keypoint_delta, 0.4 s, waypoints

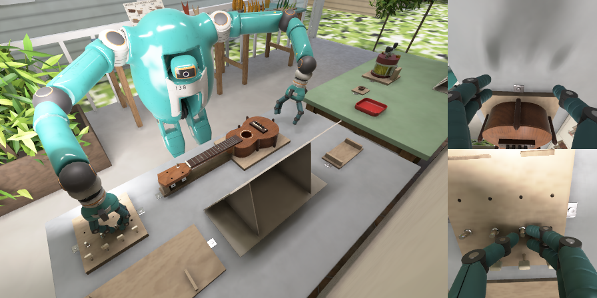R -349 613 323, 0 100 0, 80 0 61, 10, tips 0 -14 145, 12 13 147, -12 14 146. L 276 589 851, -24 96 -16, 58 1 -81, 89, tips 0 54 145, 12 -53 147, -12 -53 147. Base. Camera 646, -2 68 73, 100 3 0

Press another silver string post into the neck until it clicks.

R500500500508499506492499494t500505500i500495500m500494500 L500500500498500503503500496t500500500i500500500m500500500 B500500500
